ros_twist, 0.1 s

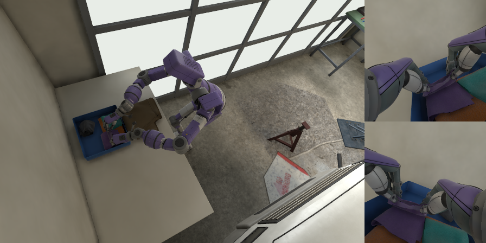R 715 -9 86, 39 31 -87, 91 1 41, 0, tips 16 40 126, 22 52 126, 4 49 125, -13 47 121. L 708 77 87, 39 -31 -87, -91 -2 -41, 0, tips 14 -40 126, 20 -51 126, 3 -49 126, -13 -47 122. Base. Camera 692 698 1469, -32 -37 -87, -89 42 15

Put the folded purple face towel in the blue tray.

right_twist: {linear: {x: -0.056, y: -0.006, z: -0.052}, angular: {x: 0.02, y: 0.12, z: 0.00}}
right_gripper: {position: 0.000}
right_thumb: {thumb_x: 0.000, thumb_y: 0.000, thumb_z: 0.000}
right_index: {index_x: 0.000, index_y: 0.000, index_z: 0.000}
right_middle: {middle_x: 0.000, middle_y: 0.000, middle_z: 0.000}
right_ring: {ring_x: 0.000, ring_y: 0.000, ring_z: 0.000}
left_twist: {linear: {x: -0.051, y: -0.008, z: -0.059}, angular: {x: -0.04, y: 0.08, z: 0.01}}
left_gripper: {position: 0.000}
left_thumb: {thumb_x: 0.000, thumb_y: 0.000, thumb_z: 0.000}
left_index: {index_x: 0.000, index_y: 0.000, index_z: 0.000}
left_middle: {middle_x: 0.000, middle_y: 0.000, middle_z: 0.000}
left_ring: {ring_x: 0.000, ring_y: 0.000, ring_z: 0.000}
cmd_vel: {linear: {x: 0.000, y: 0.000}, angular: {z: 0.00}}
